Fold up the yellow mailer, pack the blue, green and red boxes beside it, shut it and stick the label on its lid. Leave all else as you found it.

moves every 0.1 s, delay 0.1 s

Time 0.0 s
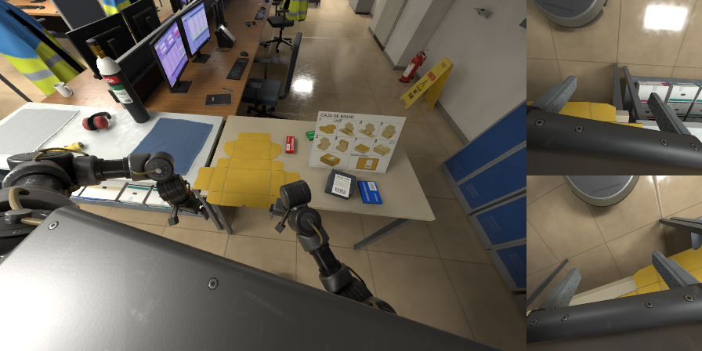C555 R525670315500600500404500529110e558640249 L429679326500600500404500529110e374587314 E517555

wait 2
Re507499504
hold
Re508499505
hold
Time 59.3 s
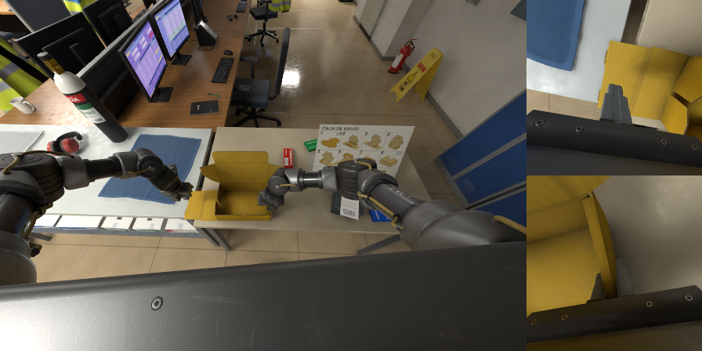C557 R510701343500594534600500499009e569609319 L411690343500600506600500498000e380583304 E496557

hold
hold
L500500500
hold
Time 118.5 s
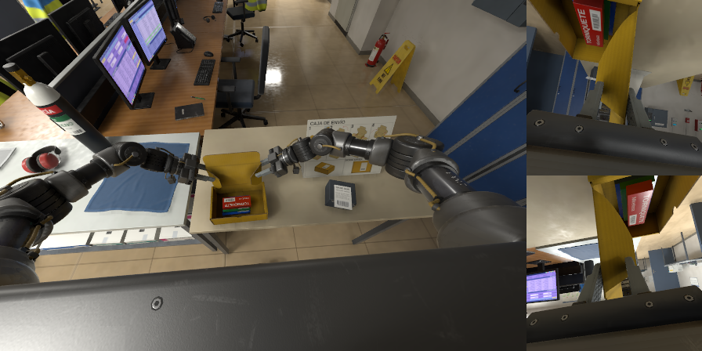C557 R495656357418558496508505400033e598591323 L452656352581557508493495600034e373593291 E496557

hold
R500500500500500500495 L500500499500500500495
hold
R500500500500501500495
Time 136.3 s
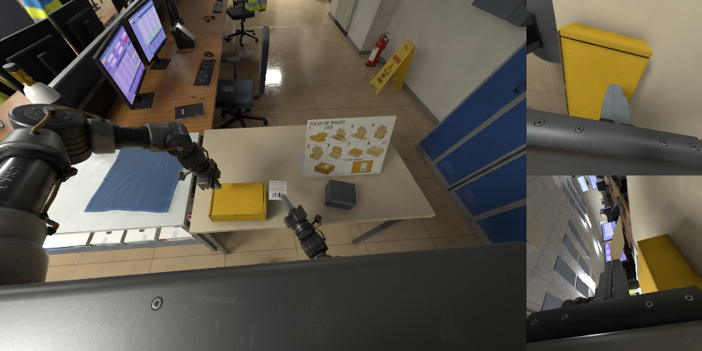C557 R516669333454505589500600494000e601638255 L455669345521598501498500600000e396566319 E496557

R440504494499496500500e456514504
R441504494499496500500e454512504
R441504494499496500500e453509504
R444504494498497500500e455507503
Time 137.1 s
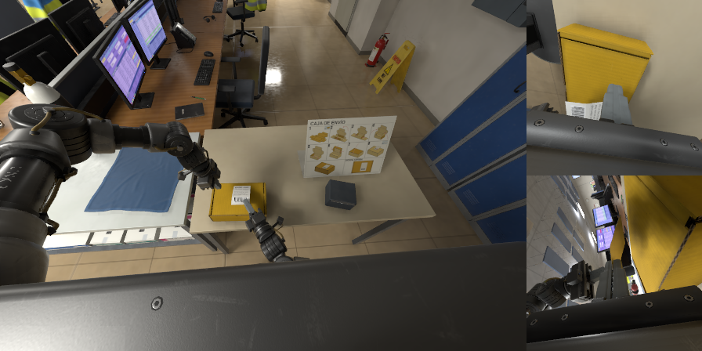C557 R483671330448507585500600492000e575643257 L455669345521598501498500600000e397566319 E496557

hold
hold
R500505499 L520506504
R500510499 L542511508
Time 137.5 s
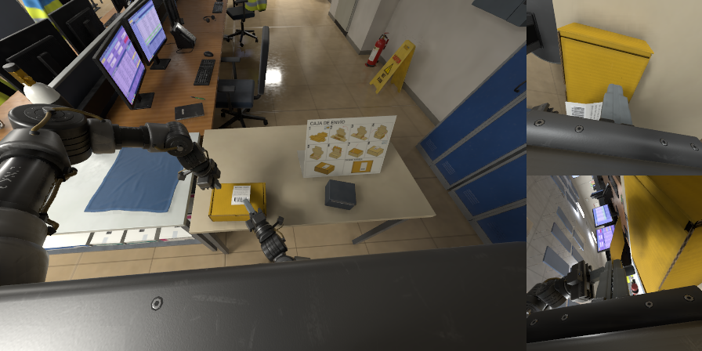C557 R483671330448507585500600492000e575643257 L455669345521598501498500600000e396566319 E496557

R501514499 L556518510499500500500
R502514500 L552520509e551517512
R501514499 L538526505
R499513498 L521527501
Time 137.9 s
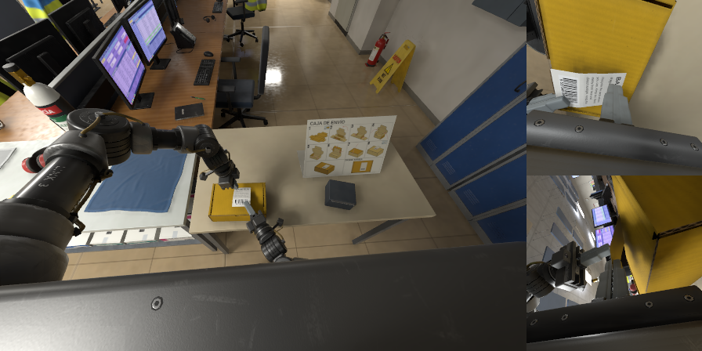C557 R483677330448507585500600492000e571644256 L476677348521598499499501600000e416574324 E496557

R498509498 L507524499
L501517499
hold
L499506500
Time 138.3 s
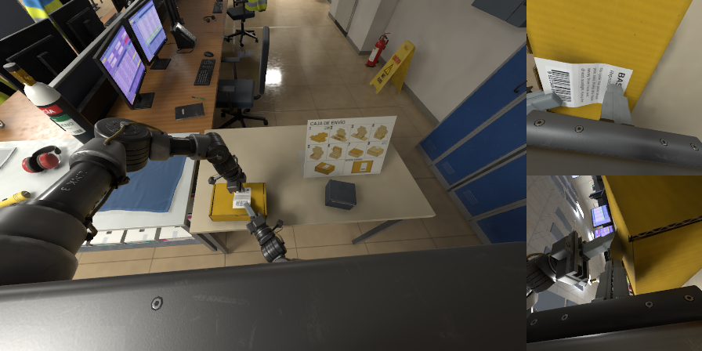C557 R483679330448507585500600492000e572644256 L479683349521598500499500600000e421579324 E496557

hold
hold
R500497500500500500514
R501496498
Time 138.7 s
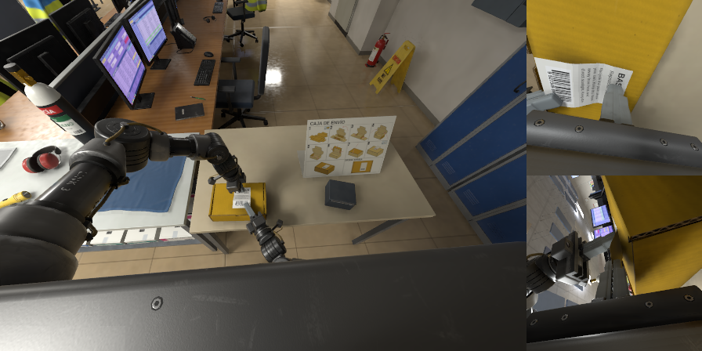C557 R483679330448507585500600492000e571644256 L478683349521598500498500600000e421579324 E496557

R506495490
R512496482
R516496478
R519494478501500500515 L500504499500499500519
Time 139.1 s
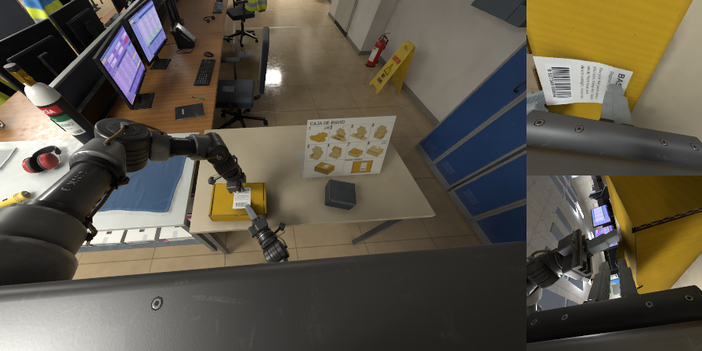C557 R486677325448507585500600491014e574644254 L478683349521598500498500600000e421579324 E496557

R527490481 L500496496
R535485484500500500516 L500488492500500500523
R541482486 L500484486
R543480485500500500517e546487494 L501487479500500500509
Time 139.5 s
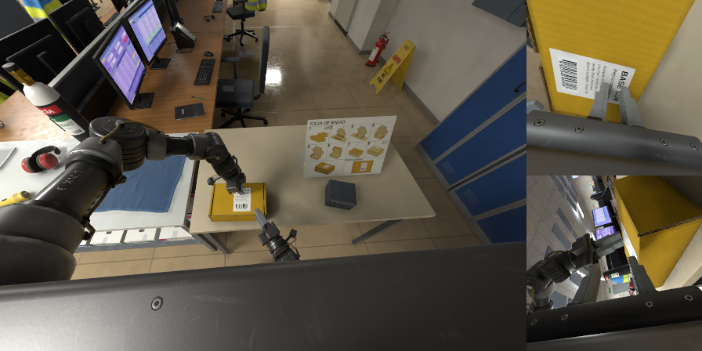C557 R497673317448508585500600491044e586642248 L478681346521598500498500600023e419578323 E496557

R544480485e545485494 L501493475
R541481487e542484494 L500497475
R527487492501501501500e527489495 L500503479
L499508485
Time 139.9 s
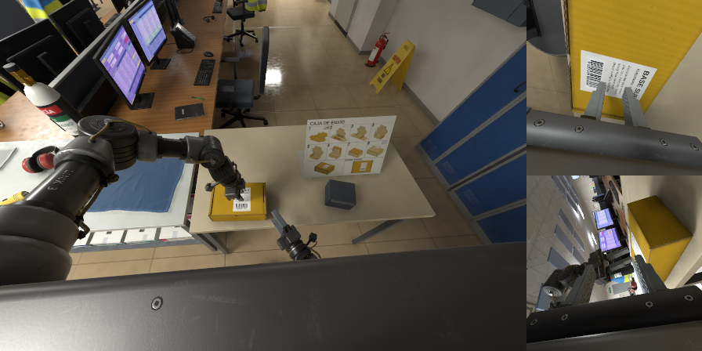C557 R513665312448508585501600491060e604637246 L479678337521598501498500600027e414577323 E496557

R501499500 L499512492
L499514497
L500514500
L501512500e504505499
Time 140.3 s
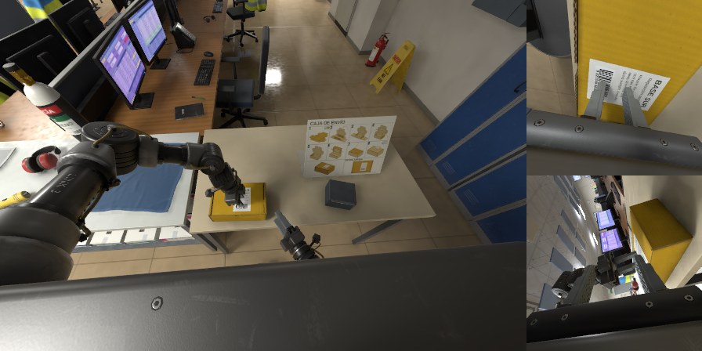C557 R515665312449507585500600492060e607636245 L479683334521598500498500600027e414580322 E496557

L501507500
hold
hold
hold
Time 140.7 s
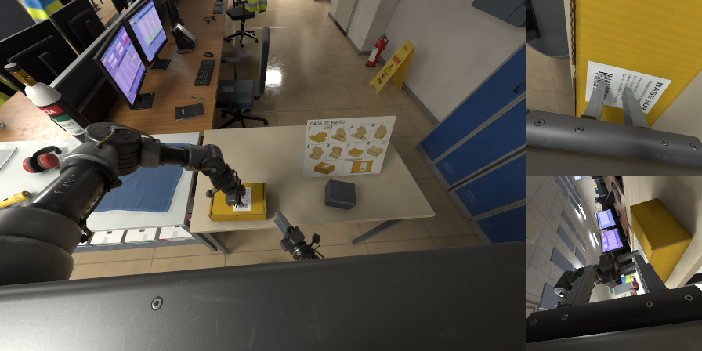C557 R515665312449507586500600492060e606636245 L478684335520598501498499600027e415581322 E496557

hold
hold
R501500502
hold
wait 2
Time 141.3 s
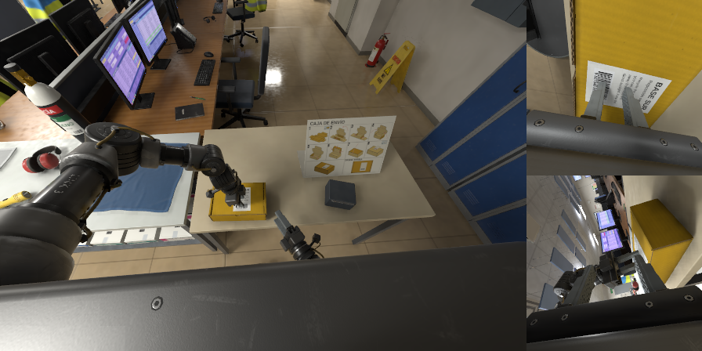C557 R515665312449507586500600492060e606636245 L478684335520598502497499600027e415580322 E496557

R500500501500500500540 L498486499
R500500501500500500540 L493468498499501500529
R500500501500500500540 L478461497
R500500499500500500540 L462470493499500500540e461474494
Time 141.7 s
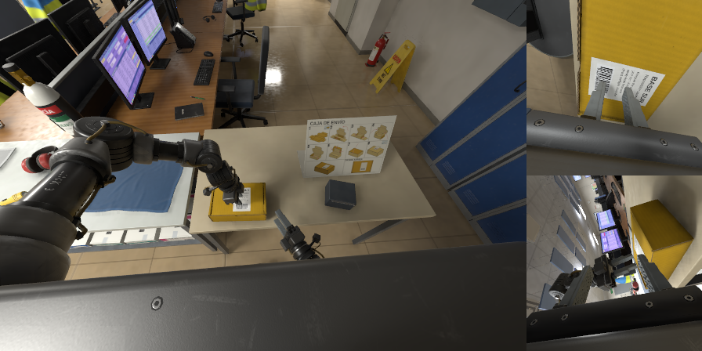C557 R515665312449507586500600492083e606636244 L475674334520598501498499600037e409574322 E496557

R500500499500500500527 L449479490499500499540e452477487
R499500499 L445482490499500499540e448480481
L445483490500500500540e449483477
L449484491500500500530e456483477
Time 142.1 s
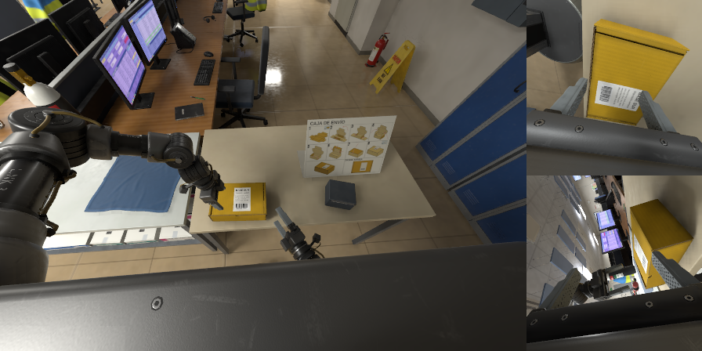C557 R515665312449507585500600492110e607636245 L457667331521598500498500600087e395568318 E496557

L467489494e472488484
L486495497
hold
hold
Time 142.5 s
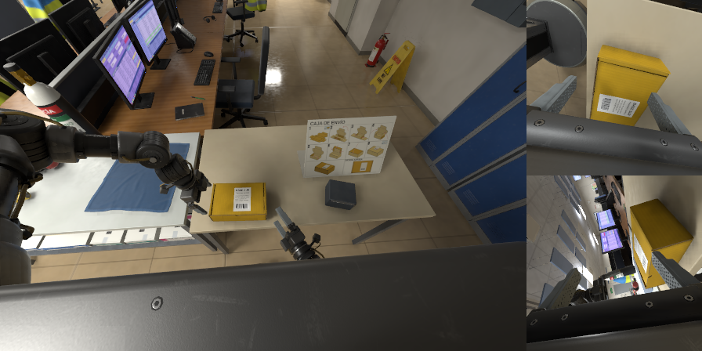C557 R515665312449507585500600492110e607636245 L446664329521598501498500600110e382563312 E496557

hold
hold
hold
R499499498 L499501500
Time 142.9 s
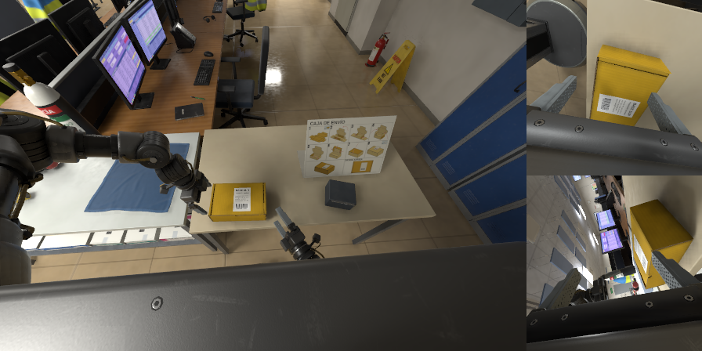C557 R515665312449507585500600492110e606636245 L446664329521598500498500600110e382563311 E496557

L500501501
hold
hold
hold
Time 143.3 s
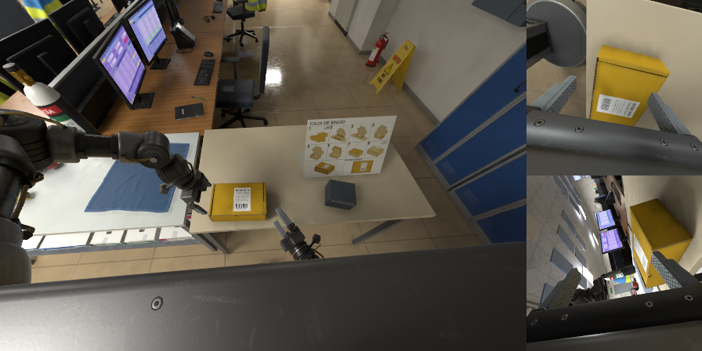C557 R515665311449507586500600492110e606636245 L446664329521598500498500600110e382563311 E496557

hold
hold
hold
hold
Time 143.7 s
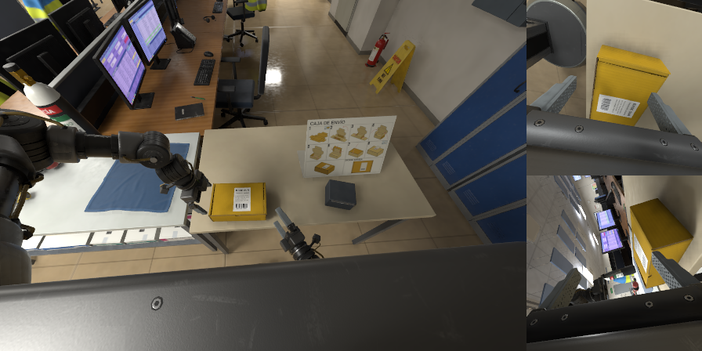C557 R515665311449507586500600492110e606636245 L446664329521598501498500600110e382563311 E496557

hold
hold
hold
hold
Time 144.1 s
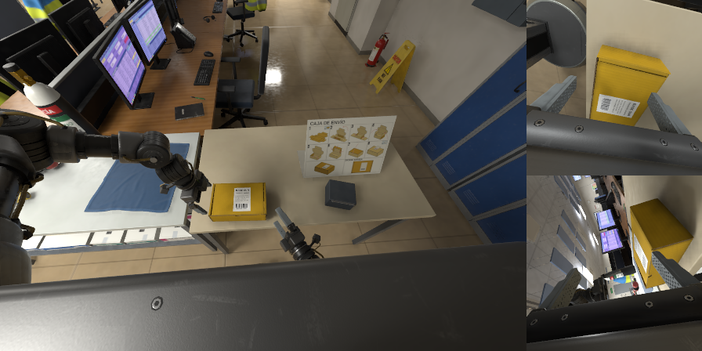C557 R515665311449507586500600492110e606636245 L446664329521598501498500600110e382563311 E496557

done
